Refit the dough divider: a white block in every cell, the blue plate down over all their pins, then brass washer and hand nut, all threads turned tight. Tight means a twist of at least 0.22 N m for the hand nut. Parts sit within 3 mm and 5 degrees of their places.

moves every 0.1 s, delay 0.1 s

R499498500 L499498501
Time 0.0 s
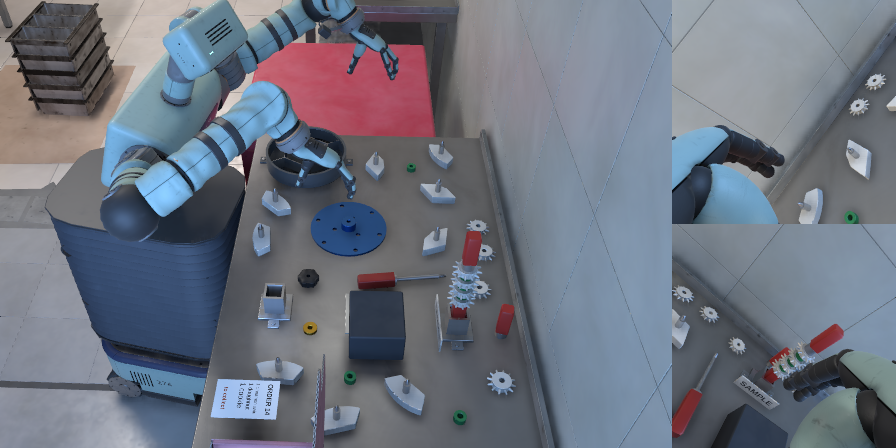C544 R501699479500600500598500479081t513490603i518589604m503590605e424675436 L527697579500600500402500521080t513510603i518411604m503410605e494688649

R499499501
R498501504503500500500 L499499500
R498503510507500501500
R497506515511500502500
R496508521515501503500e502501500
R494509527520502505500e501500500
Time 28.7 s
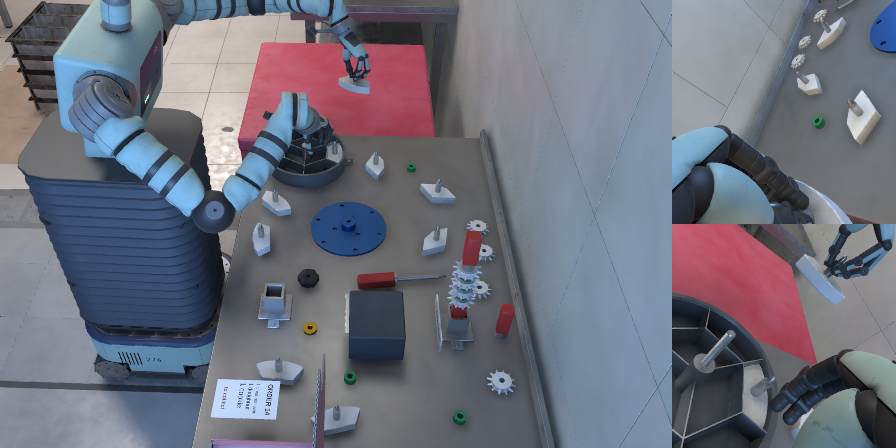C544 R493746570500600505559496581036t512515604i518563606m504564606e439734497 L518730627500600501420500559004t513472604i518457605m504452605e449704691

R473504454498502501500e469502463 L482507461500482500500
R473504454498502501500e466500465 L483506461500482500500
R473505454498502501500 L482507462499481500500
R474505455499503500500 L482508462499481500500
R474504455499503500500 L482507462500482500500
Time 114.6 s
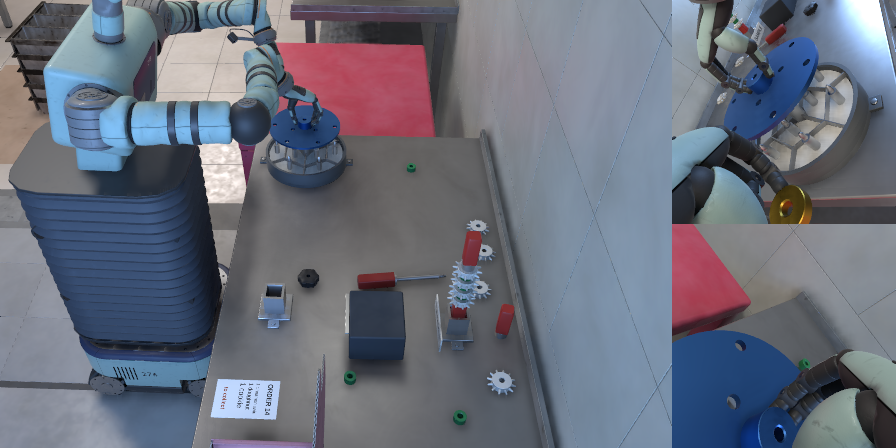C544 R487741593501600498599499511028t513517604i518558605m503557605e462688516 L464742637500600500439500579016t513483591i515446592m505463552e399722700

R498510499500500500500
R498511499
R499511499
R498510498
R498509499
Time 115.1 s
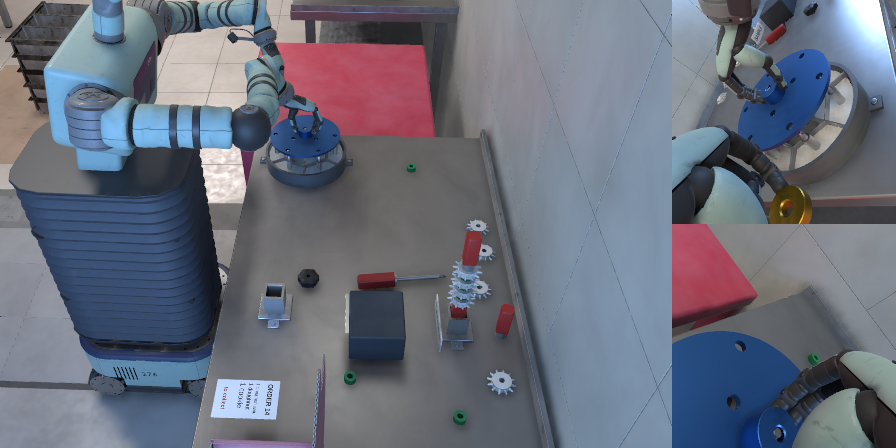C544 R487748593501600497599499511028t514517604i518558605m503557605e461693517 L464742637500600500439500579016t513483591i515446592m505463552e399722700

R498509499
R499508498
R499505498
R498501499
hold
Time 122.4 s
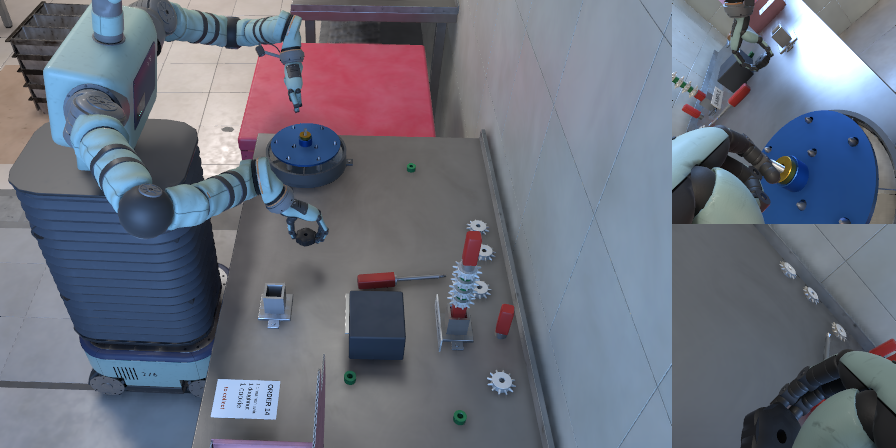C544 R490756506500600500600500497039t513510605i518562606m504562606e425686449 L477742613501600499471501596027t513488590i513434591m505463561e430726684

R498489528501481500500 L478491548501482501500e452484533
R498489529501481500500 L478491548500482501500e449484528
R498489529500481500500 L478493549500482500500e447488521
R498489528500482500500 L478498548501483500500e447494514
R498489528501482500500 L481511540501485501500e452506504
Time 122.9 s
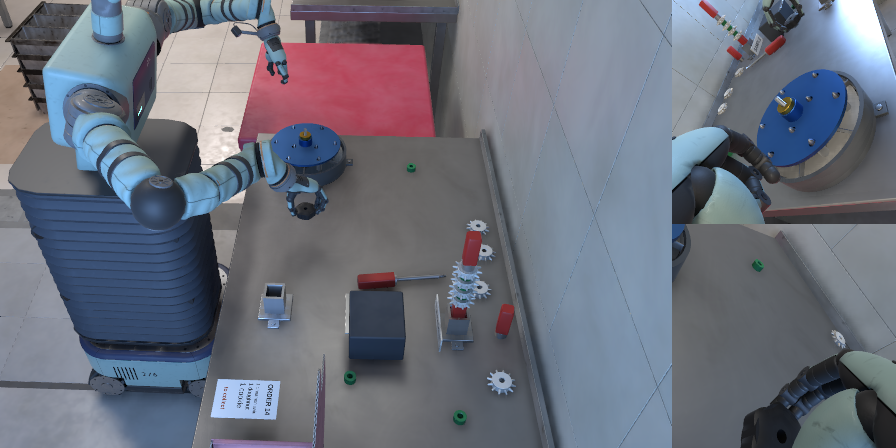C544 R490751522500600500594500533039t513510605i518562606m504562606e430685452 L465738639501600499441501581027t513488590i513434591m505464562e401719701

R498489528501481500500 L486523531501489501500e461517495
R498489528500481500500 L492525517501494500500
R498489528500481500500 L497520505
R499489527500482500500e515494514 L499511500
R498489528501482500500e515494515
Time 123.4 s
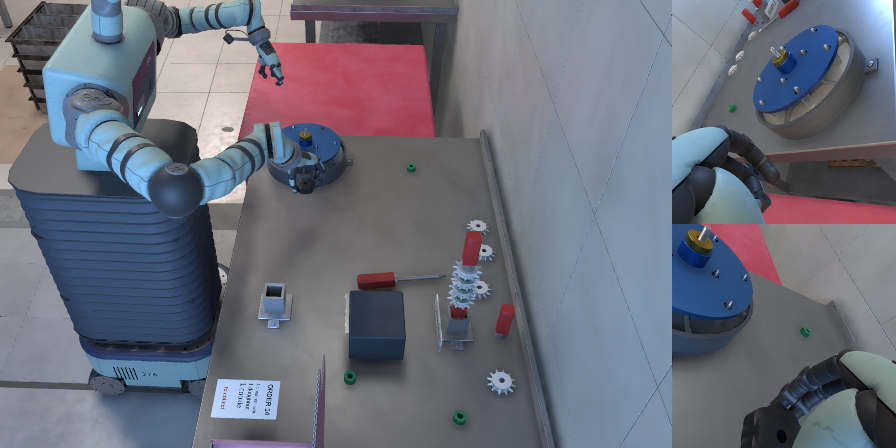C544 R489745537500600500577500564039t513510605i518562606m504562606e437683458 L460749650500600500430501572027t513488590i513434591m505464562e383726699

R497489528501481500500
R497489528500481500500
R498489528500481500500
R498489528500481500500
R498489528500481500500
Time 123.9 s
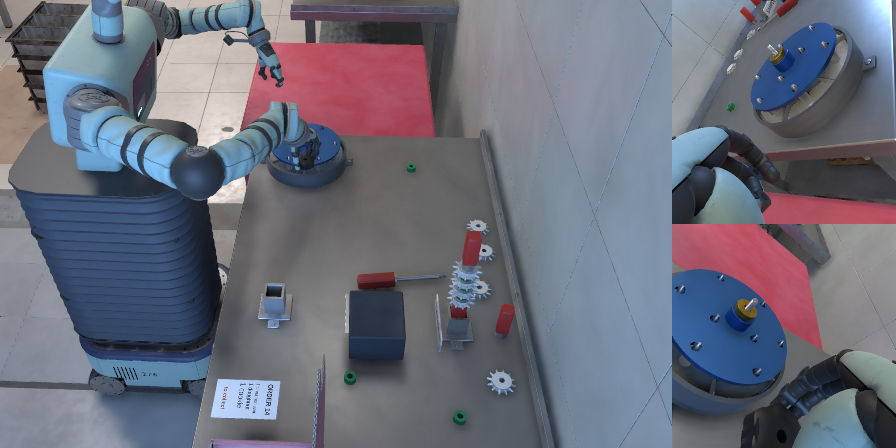C544 R488740554499600500549500587039t513510605i518562606m504562606e445681467 L460749650500600500430500572027t513488590i513434591m505464562e383727699

R497489528501481500500 L499498500
R497489528501481500500
R498489528500481500500t499512498m500494498
R498489528500481499500
R498489528501482499500
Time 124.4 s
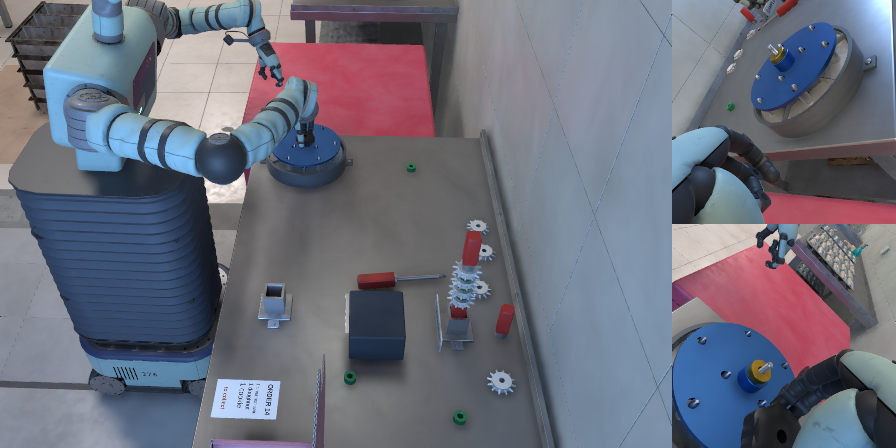C544 R487735570499600500514500599039t513510604i518561606m504562606e454683480 L460749650500600500430500572027t513488590i513434591m505464562e383726699

R498489527501482500500
R497489527500481500500
R497490527500481500500
R497495527501482500500t501512499
R498508524501484499500
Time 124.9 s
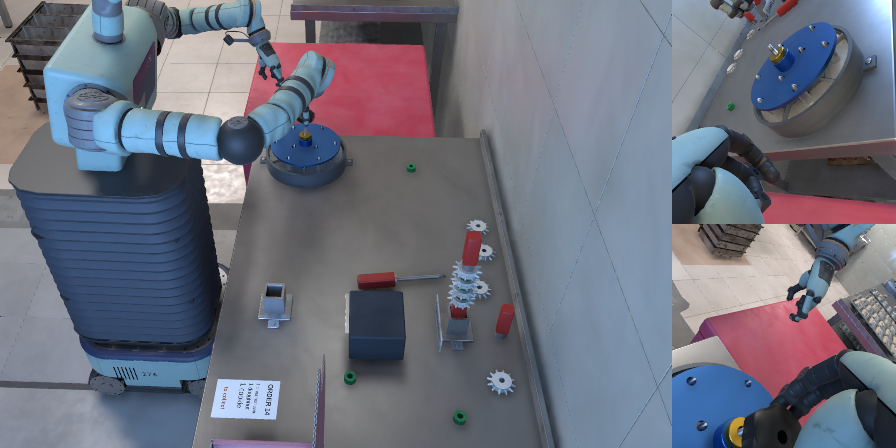C544 R486730586498600500478500597039t512509604i518561606m503562605e460686497 L460749651500600500430500572027t513488590i513434591m505464562e383726699

R498521519500488499500
R499524510500493500500
R499520502
R498510499
hold
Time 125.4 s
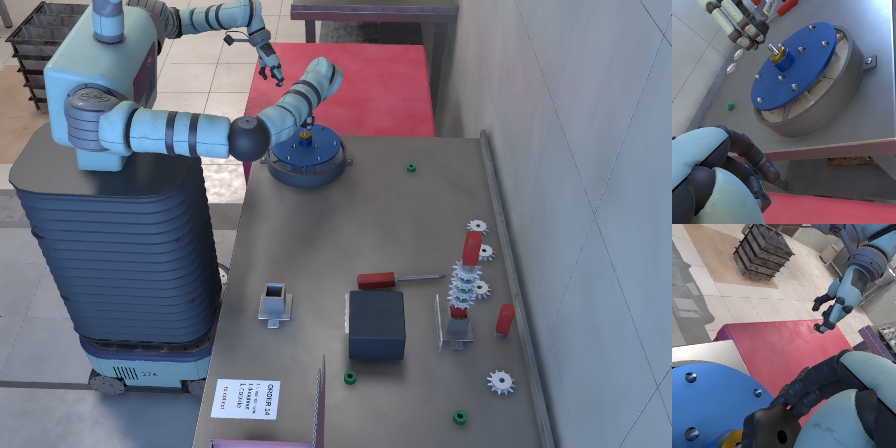C544 R486741593498600500463499593039t512509604i518561606m503562605e461694510 L460749651500600500430500572027t513488590i513434591m505464562e383726699

Rt502513499
R499498499
hold
hold
R499498498
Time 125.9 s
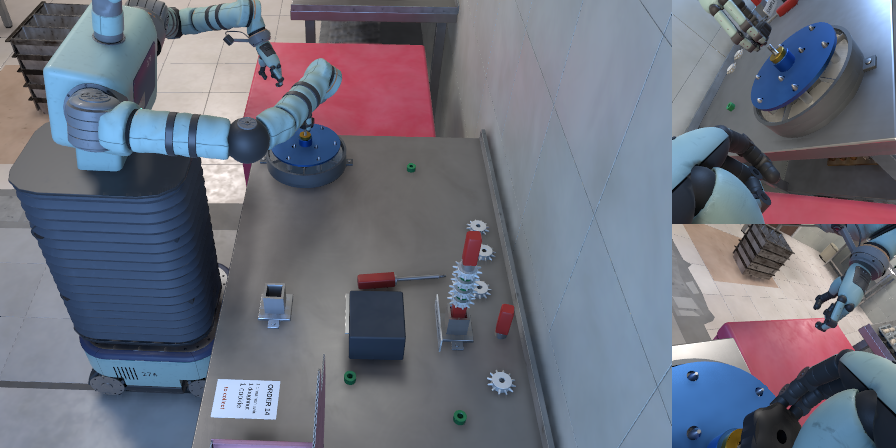C544 R486741593499600500463499593039t513509604i518561606m503562605e461694509 L460749651500600500430500572027t513488590i513434591m505464562e383726699

R499498497 L499498498
hold
hold
hold
R497502500499499499500e500498504
R496506502499498499500e500500505
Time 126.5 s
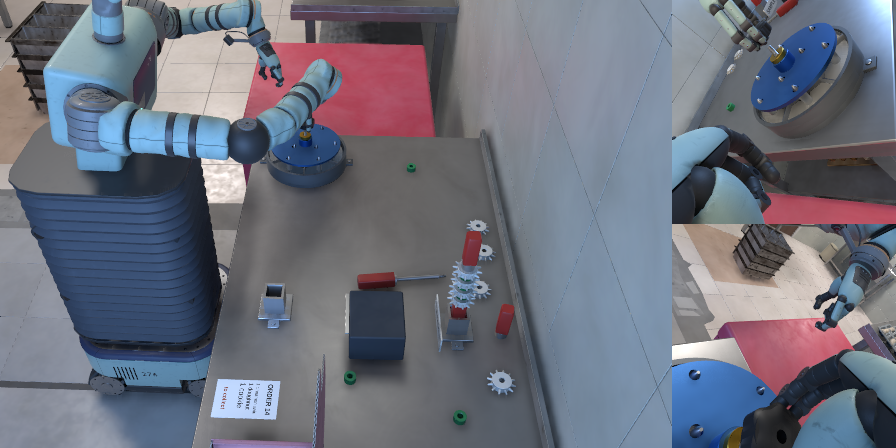C544 R486741592499600500463499593039t513509604i518561606m503562605e461694509 L460749650500600500430500572027t513488590i513434591m505464562e383726699

R497507501
R498507500
R499506499
R499505498
hold
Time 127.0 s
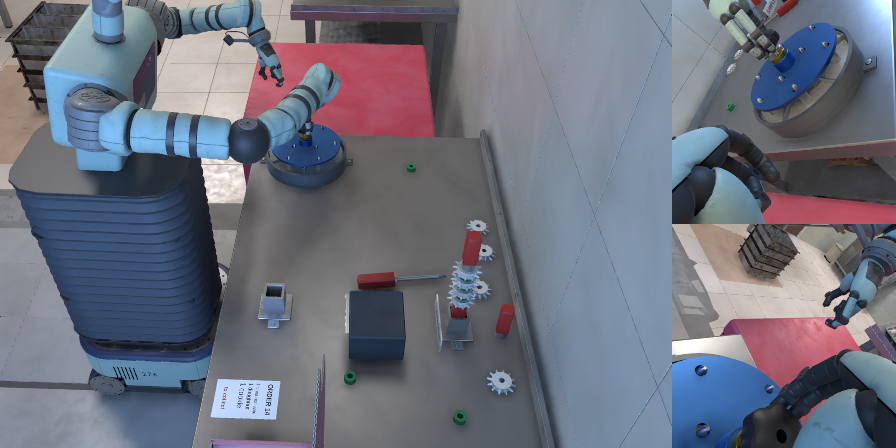C544 R485745593499600499461501592039t513510604i518561606m503562605e461696510 L460749650500600500430500572027t513488590i513434591m505464562e383726699

hold
hold
R499499499500523499500t501517498i499491498m501493498
R500500499499546499500t501518498i499490498
R499498499500551500500
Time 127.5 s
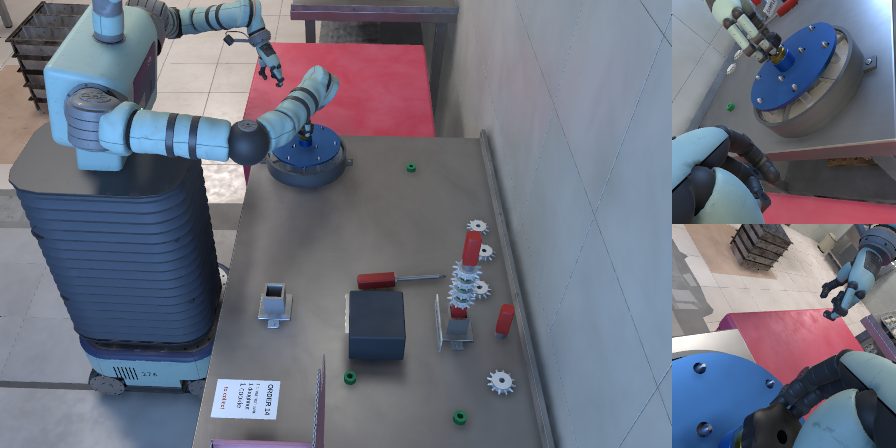C544 R486746593500600499475501597039t513510604i518561606m504562605e461695507 L460749650500600500430500572027t513488590i513434591m505464562e383726699

R499499499501549500500m500492498
R499499499500547500500
R499499499500547500500
R499498499501539499500
R499498498501520499500
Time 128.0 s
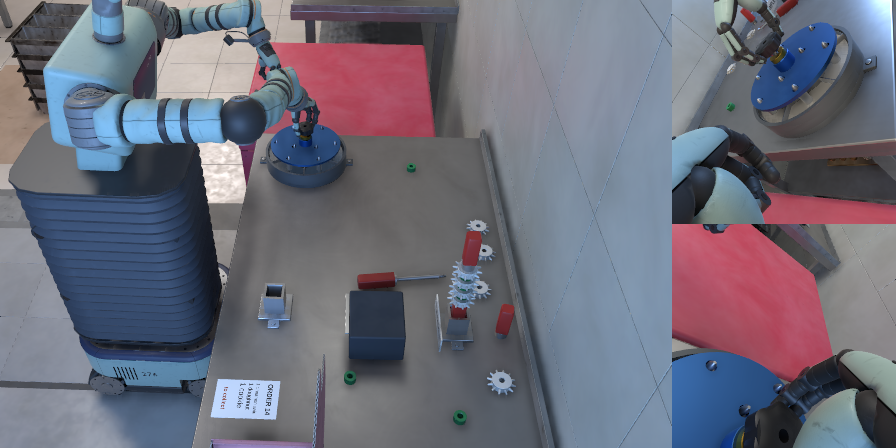C544 R486746594498600499562502578039t512512605i518562606m504563605e461679506 L460749650500600500430500572027t513488590i513434591m505464562e383726699

hold
hold
Rt502513498i499490498m500492498
Rt501505499i500496499m500497499
Rt500499500i500501500m500501500
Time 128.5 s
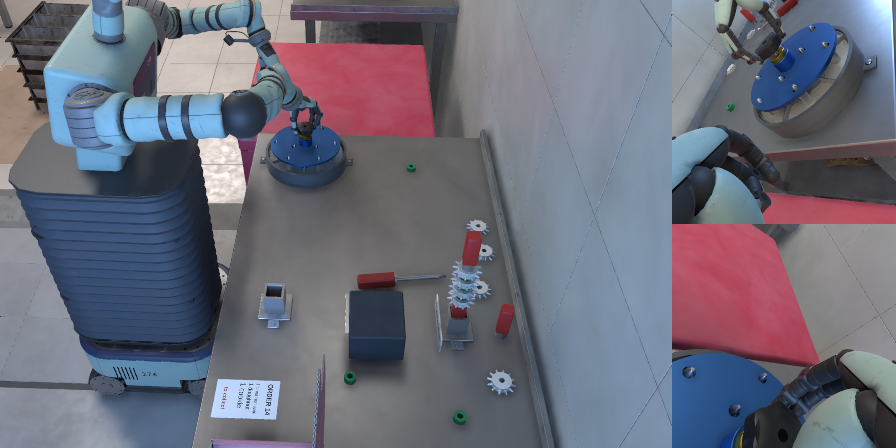C544 R486746594499600500575501566039t512512605i518562606m504563605e461678507 L460749650500600500430500572027t513488590i513434591m505464562e383726699

Rt500499500i500501500
Rt500498500i500502500m500502500
Rt500498500i500502500m500502500
Rt500495500i500505500m500505500
Rt500494500i500510500m500509500
Rt500496500i500508500m500507500
hold
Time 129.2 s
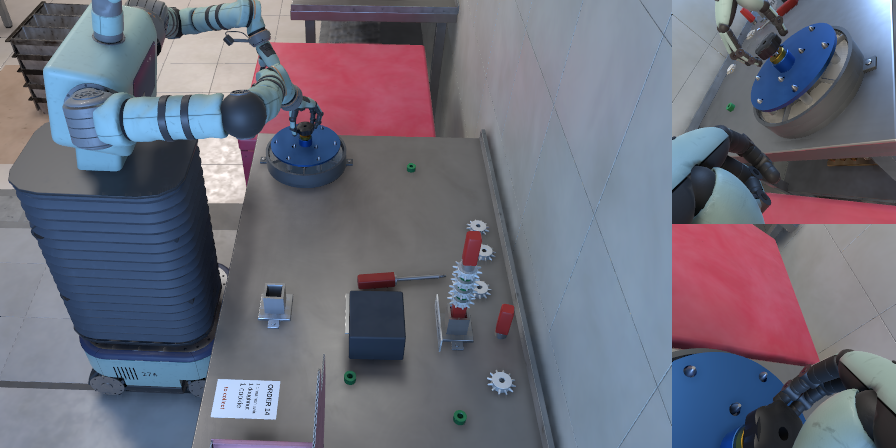C544 R486746593499600500575501566051t512506605i518569606m504570606e461678507 L460749650500600500430500572027t513488590i513434591m505464562e383726699

R499498500i500501500
R501499504
R503499510t500501500
R504499516
R505499520
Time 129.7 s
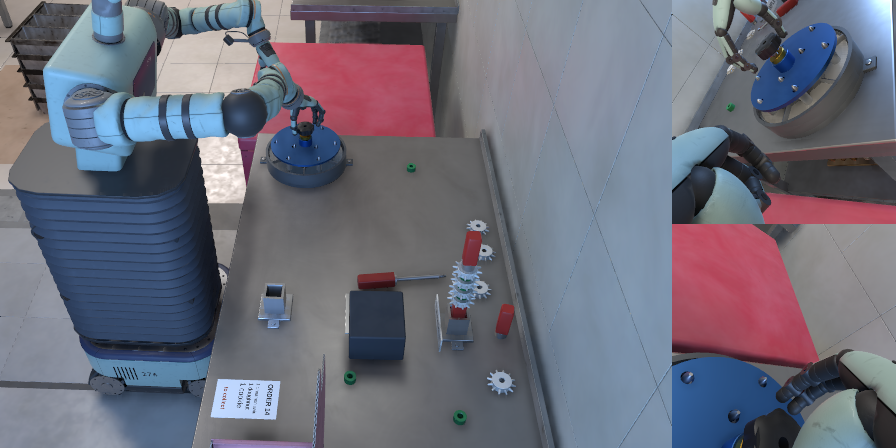C544 R487746596499600500575501566058t512504604i518574606m503574606e461678510 L460749650500600500430500572027t513488590i513434591m505464562e383726699

R511499517
R519499511t499508501
R522499499t495509501
R521499487t492509500
R513500478t488505500e500499486
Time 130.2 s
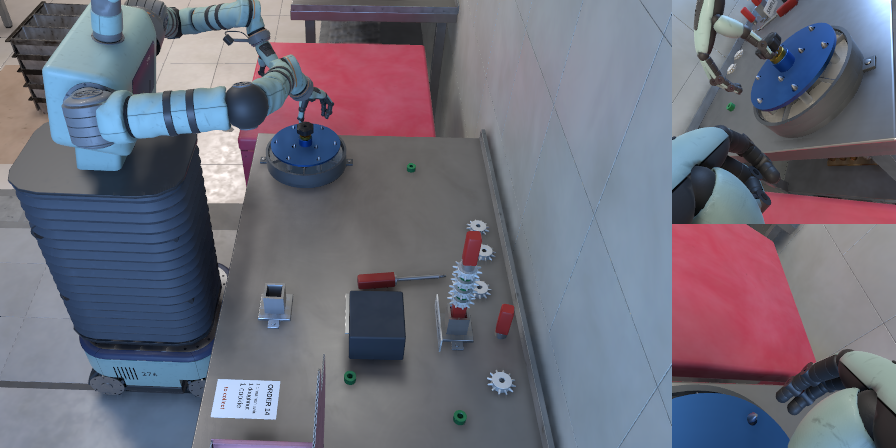C544 R493746604498600500575501566057t523504605i518574606m504574606e461680518 L460749651500600500430500572027t513488590i513434591m505464562e383726699

R503501473t485497499
R489501476t487489500
R479501484t493484500
R475500498t499484500
R477499509t503488500
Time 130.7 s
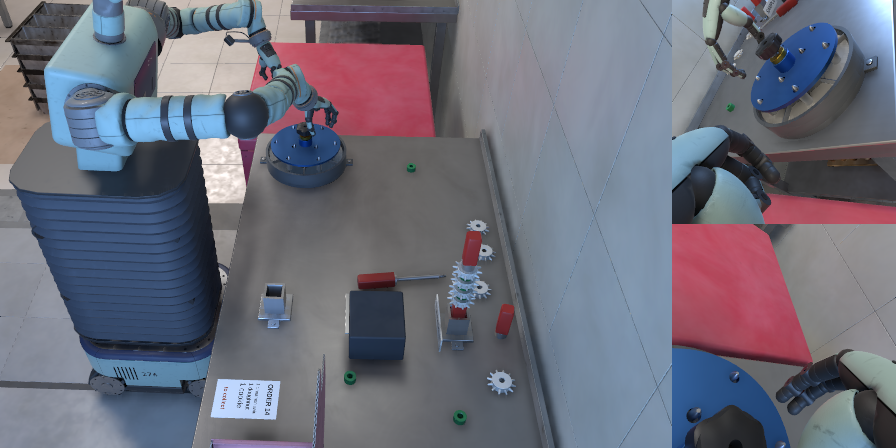C544 R494747593499600500575501566050t504512604i518574606m504574606e461679509 L460749650500600500430500572027t513488590i513434591m505464562e383726699

R485499517t506492500
R495499521t508497500
R507498519t510502501
R517499514t507507501
R521499503t501509501
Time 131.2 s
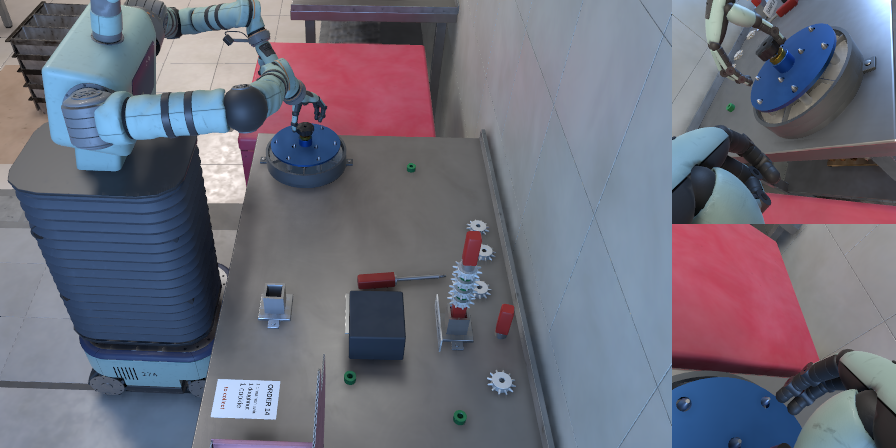C544 R489747601499600500575501566067t514495603i518574606m504574606e461679516 L460749650500600500430500572027t513488590i513434591m505464562e383726699

R522499491t496510500
R516499481t491509500
R507500473
R495501473t482495501
R483502478t483483502e499496482
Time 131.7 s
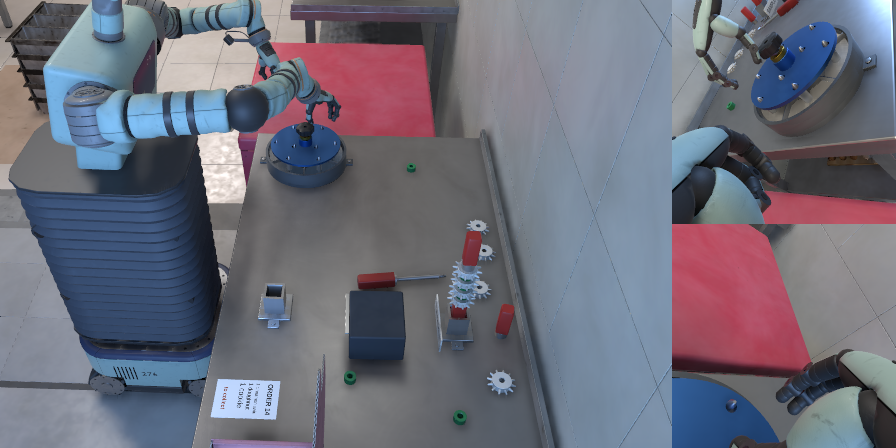C544 R497746599499600500576501565040t525522602i518574606m504574606e461680514 L460749651500600500430500572027t513488590i513434591m505464562e383726699

R475503490t488475502e500498493
R473501504t497475500e500498502
R480499516t502484499e501501513
R491499522t505491499e501503520
R504500520t507497500
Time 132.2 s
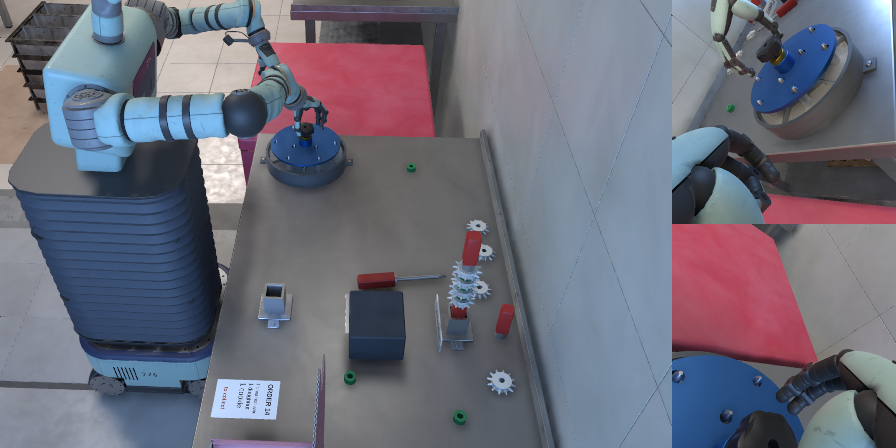C544 R488747596499600500575501566063t503498603i518574606m504574606e461678511 L460749650500600500430500572027t513488590i513434591m505464562e383726699

R514499515t508503501
R520498505t505507502
R523499494t499511502
R518500483t495511501
R511500475t486511501
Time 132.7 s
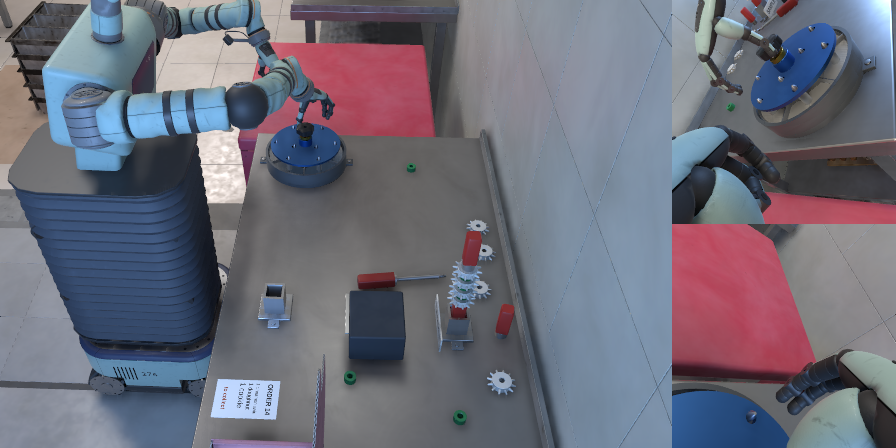C544 R494747603498600500575501566066t527496603i518574606m504574606e461680518 L460749651500600500430500572027t513488590i513434591m505464562e383726699

R501501472t480505500
R490502473t476494501
R480504482t476480502
R473505494t481470503
R475504509t490464503
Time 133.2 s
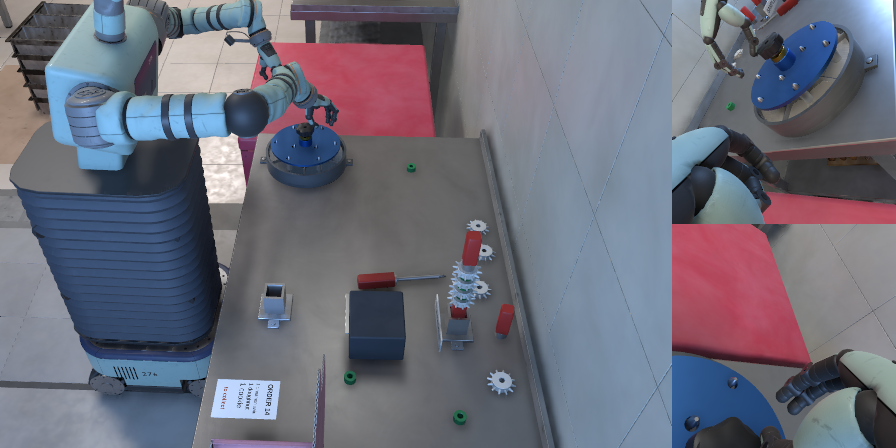C544 R495746594499600500576501565028t509534598i518574606m504574606e461679509 L461749650500600500430500572027t513488590i513434591m505464562e383726699

R483502521t502469500
R498499524t507483499
R510499520t509494500
R519499509t511502502
R524499498t506510503e500502504
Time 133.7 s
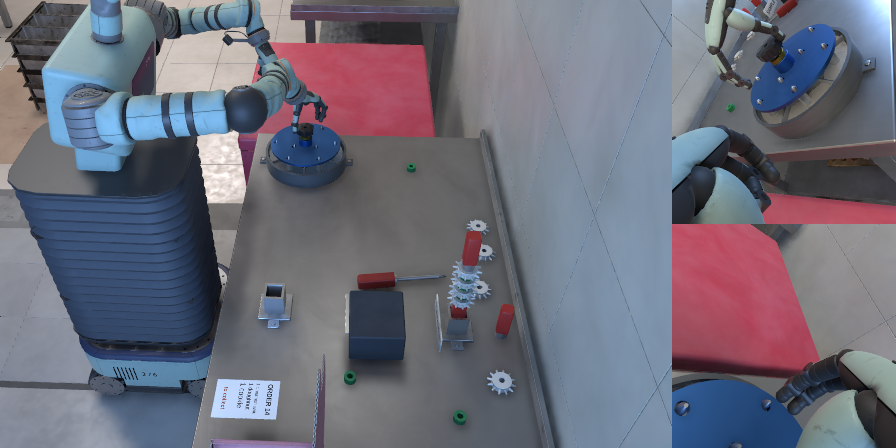C544 R489747602499600500575501566077t506485600i518574606m504574606e461681516 L460749650500600500430500572027t513488590i513434591m505464562e383726699

R521499486t499514503
R515500477t492513502
R506501473t485511502
R496501472t477508503
R490501469t470505504
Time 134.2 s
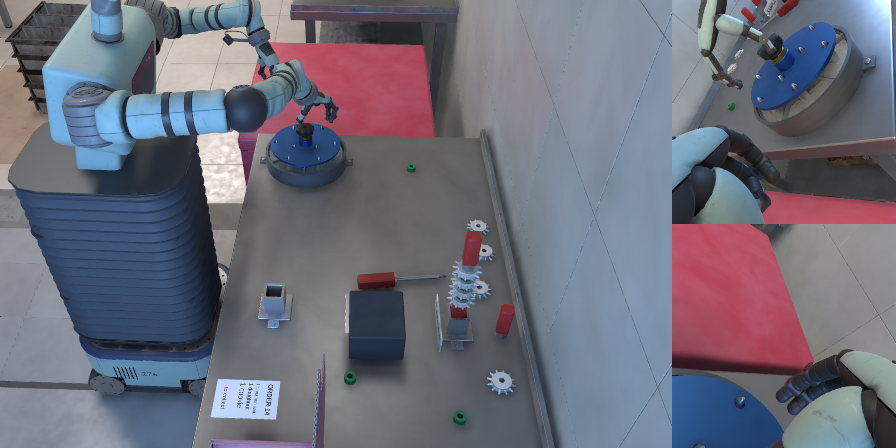C544 R495747599498600500576501565063t541499599i518574606m504574606e461680513 L460749651500600500430501572027t513488590i513434591m505464562e383726699

R487501471t468508503
R484500491t476509500
R480498512500497500500t492504500
R484497514499481500500t502502502
R492498505499462500500t506500502
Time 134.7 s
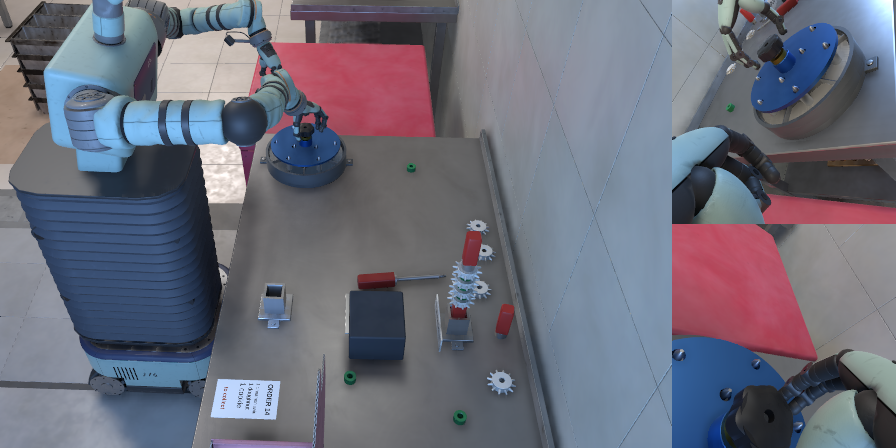C544 R488748592499600500575501567057t507505603i518574606m504574606e461679506 L461749650500600500430500572027t513488590i513434591m505464562e383726699

R497498498501455500500t505500501
R500498496501454500500
R500499497501453501500
R499499499501452501500
R498498499501452500500
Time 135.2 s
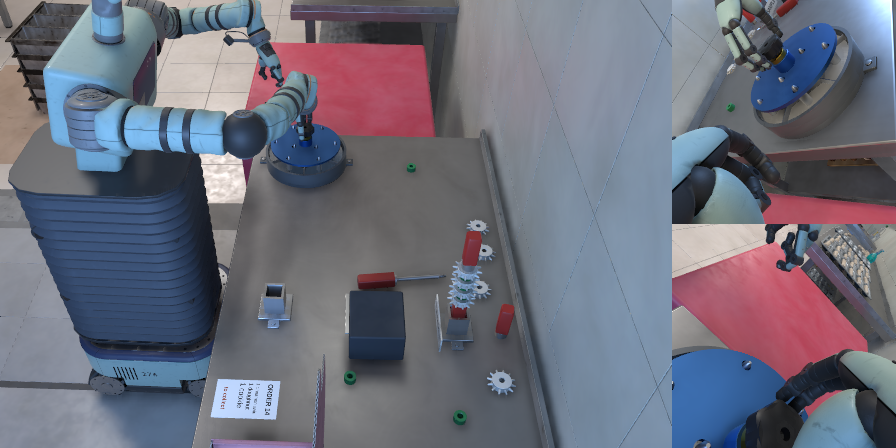C544 R486747593499600498504502600057t512505604i518574606m504574606e461688504 L460749650500600500430500572027t513488590i513434591m505464562e383726699

R498498498500454500500
R498498498500468500500
hold
R499499498500498499500
hold
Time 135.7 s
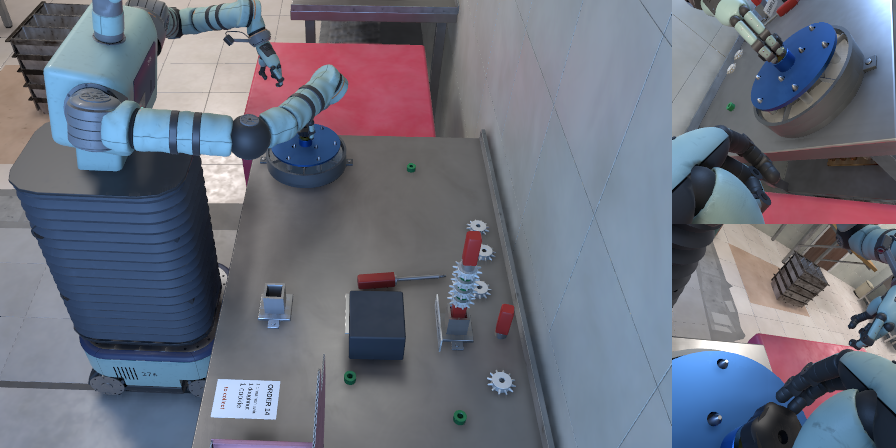C544 R485747593499600499442500582057t512505604i518574606m504574606e461697516 L460749650500600500430500572027t513488590i513434591m505464562e383726699

R498498499
R495499502
R490500505
R484499506
R479499506
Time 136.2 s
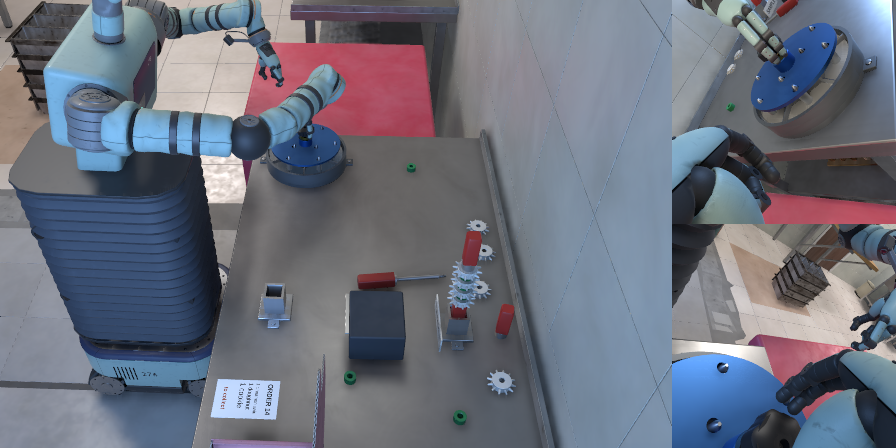C544 R484748594500600499442501582059t512503604i518574606m504574606e461697515 L460749650500600500430500572027t513488590i513434591m505464562e383726699

R480499512t501506501
R486498518t499509501e500497515
R497499521t495510501
R508499520t493509500
R517500512t488506500
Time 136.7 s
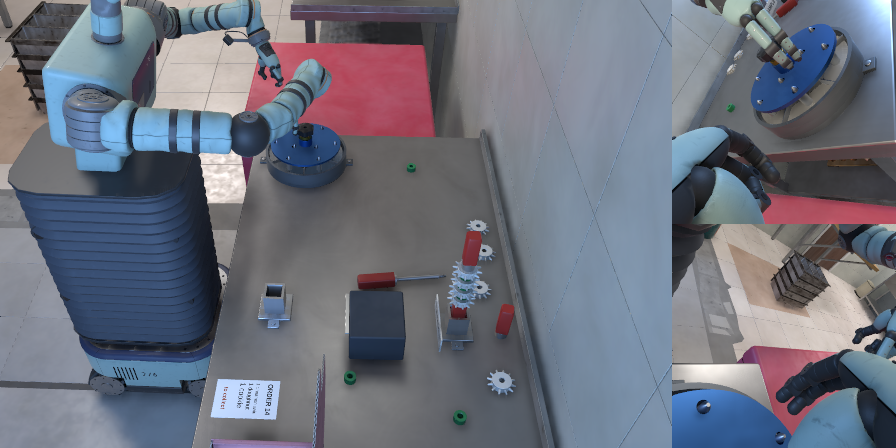C544 R476747601500600499443501582058t523504605i518574606m504574606e461696519 L460749650500600500430500572027t513488590i513434591m505464562e383726699

R523500503t489500499
R521501491t489493499
R516501481t493489499
R506500476t499485500
R496499476t502486500
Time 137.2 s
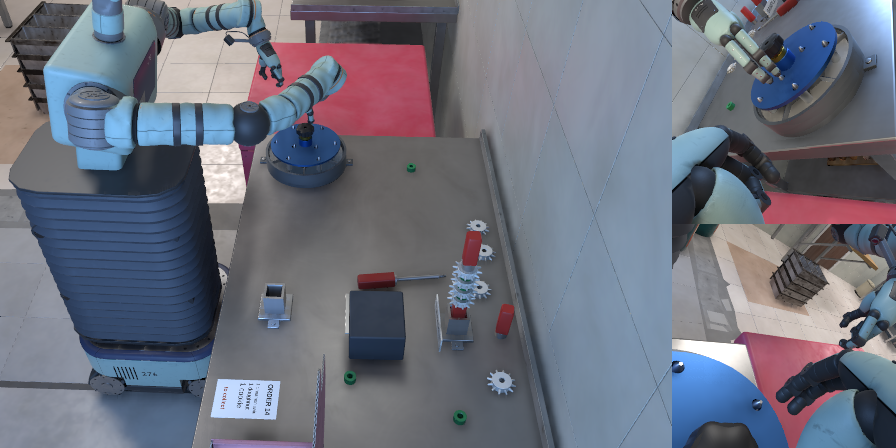C544 R486748602500600499442501581047t505515603i518574606m504574606e460697526 L460749651500600500430500572027t513488590i513434591m505464562e383726699

R494498479t506490501
R497497483t509495501
R500497490t509499501
Rt506504501
hold
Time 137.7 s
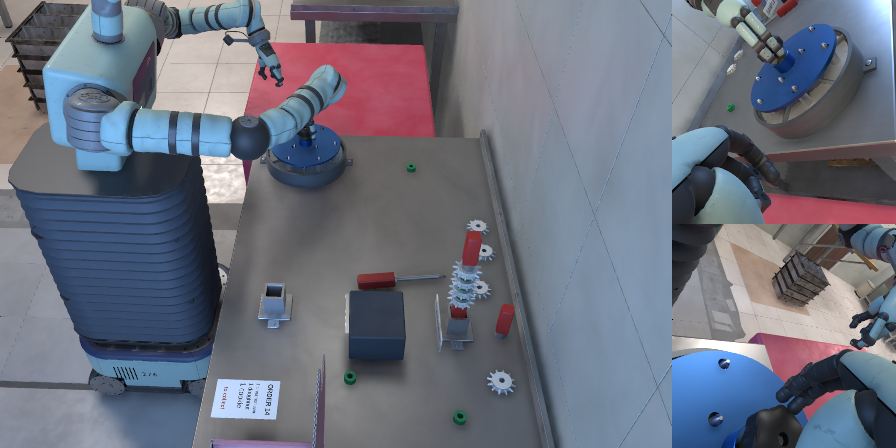C544 R485747593500600499442501582062t509500604i518574606m504574606e461697516 L460749650500600500430500572027t513488590i513434591m505464562e383726699

hold
Ri500501499m500498499
Rt500505500i500497500m500495500
Rm500495500
Ri500495500m500495500
